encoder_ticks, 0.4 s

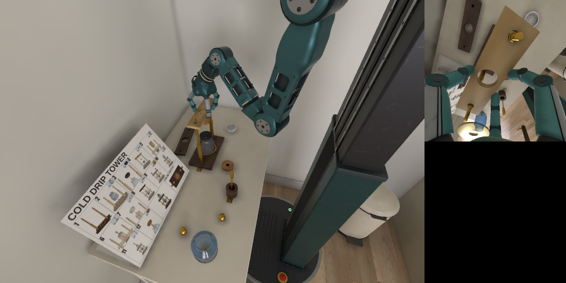R joints 25 2 130 17 -94 159, 394 -113 981, 2 -1 -100, -100 -4 -2, 63, tips 0 -51 152, 30 17 151, -30 17 150. Torso joints 768. Base. Camera 94 513 1474, 30 -65 -70, -93 -36 -7
2335,2069,3527,2243,982,3861,63,0,-51,152,30,17,151,-30,17,150,768,0,0,2048

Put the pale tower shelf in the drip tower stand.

2333,2028,3465,2243,1080,3832,48,0,-29,148,17,9,146,-17,9,146,768,0,0,2048
